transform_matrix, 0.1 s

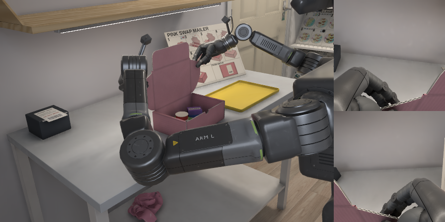R 672 -168 188, 5 76 -65, 100 -6 0, 0, tips 15 40 124, 24 52 125, 6 53 125, -10 40 61, -21 39 55. L 653 137 188, 13 -75 -64, -98 -17 0, 0, tips 15 -40 124, 25 -51 125, 5 -52 125, -10 -40 61, -21 -40 55. Base. Camera -177 835 549, 66 -64 -39, -71 -70 -5
right matrix: 0.044 0.998 0.046 0.672 0.645 -0.064 0.761 -0.168 0.763 -0.004 -0.647 0.188; gripper: 0.000; thumb: 0.015 0.040 0.124; index: 0.024 0.052 0.125; middle: 0.006 0.053 0.125; ring: -0.010 0.040 0.061; little: -0.021 0.039 0.055
left matrix: 0.115 -0.985 0.130 0.653 -0.634 -0.174 -0.753 0.137 0.764 0.004 -0.645 0.188; gripper: 0.000; thumb: 0.015 -0.040 0.124; index: 0.025 -0.051 0.125; middle: 0.005 -0.052 0.125; ring: -0.010 -0.040 0.061; little: -0.021 -0.040 0.055
base: 0.000 0.000 0.000

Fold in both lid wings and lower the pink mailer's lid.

right matrix: 0.204 0.951 0.234 0.663 0.614 -0.310 0.726 -0.167 0.763 -0.004 -0.647 0.188; thumb: 0.018 0.066 0.112; index: 0.020 0.039 0.119; middle: 0.005 0.042 0.119; ring: -0.010 0.040 0.058; little: -0.020 0.040 0.053
left matrix: 0.267 -0.911 0.315 0.645 -0.589 -0.412 -0.695 0.136 0.762 0.000 -0.647 0.188; thumb: 0.018 -0.066 0.112; index: 0.020 -0.038 0.119; middle: 0.005 -0.040 0.118; ring: -0.010 -0.041 0.058; little: -0.021 -0.040 0.053
